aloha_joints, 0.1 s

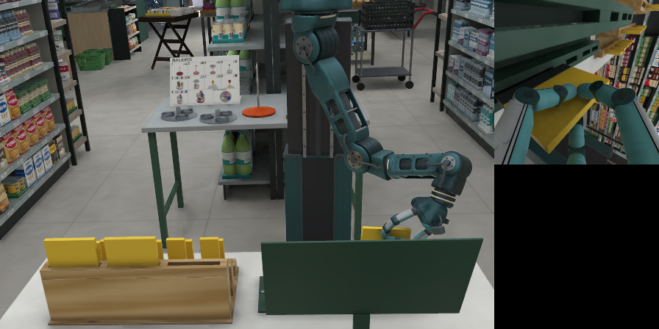R joints -55 24 81 -29 -106 152, 380 195 1004, 8 -84 -53, -46 -50 73, 9, tips 0 -9 149, 8 5 150, -17 10 154. Torso joints 811. Base. Camera 1604 69 1696, -91 -17 -37, -16 99 -5
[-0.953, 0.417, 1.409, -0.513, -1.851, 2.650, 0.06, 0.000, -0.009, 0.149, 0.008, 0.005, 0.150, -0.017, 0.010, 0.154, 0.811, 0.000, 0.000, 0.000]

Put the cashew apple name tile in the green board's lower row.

[-0.953, 0.417, 1.399, -0.507, -1.838, 2.657, 0.00, 0.000, -0.007, 0.148, 0.003, 0.002, 0.146, -0.002, 0.001, 0.146, 0.811, 0.000, 0.000, 0.000]
